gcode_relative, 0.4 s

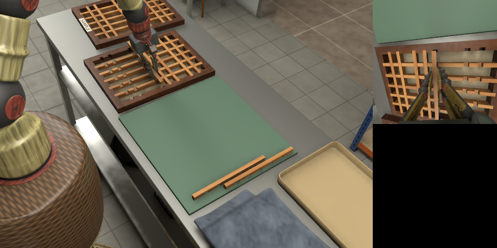R 647 158 67, 19 -5 -98, -93 32 -20, 11. Base. Camera -195 -665 1056, 53 41 -74, 64 -77 3

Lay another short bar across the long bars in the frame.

G91 G1 X-0.4 Y-3.1 Z-9.2 A-0.1 B-0.1 C0.0 S0.2
